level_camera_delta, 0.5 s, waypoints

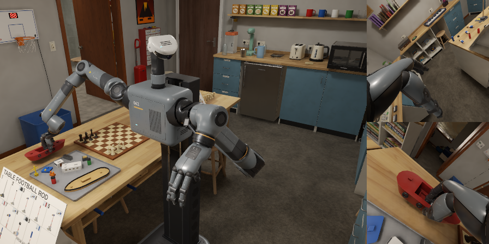R -805 840 1441, -1 100 1, -85 -1 52, 6, tips 17 37 123, 25 60 125, 6 59 124, -14 43 56. L 7 510 655, 0 100 0, 62 0 79, 96, tips 17 13 122, 29 -106 123, 6 -107 125, -18 -107 121. Base. Camera 914, 0 42 91, 100 0 0

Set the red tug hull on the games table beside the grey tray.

R501505500500500500494t504527488i499483493m500484492r500500500 L500500500 B500500500
